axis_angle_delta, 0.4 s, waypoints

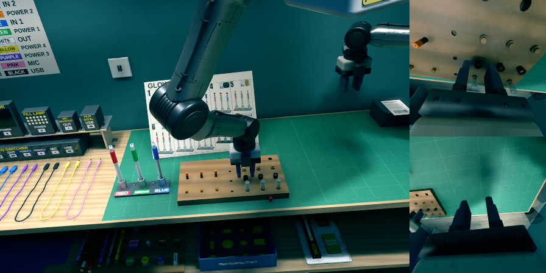R 210 -260 249, 0 0 -100, -39 -92 0, 32. L 226 162 63, 0 0 -100, -47 -88 0, 32. Base. Camera -465 608 770, 75 -34 -56, -47 -88 -9

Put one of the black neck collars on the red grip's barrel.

right position: 0.0 0.0 0.0
left position: 0.0 -0.1 -2.0
base: 0.0 0.0 0.0
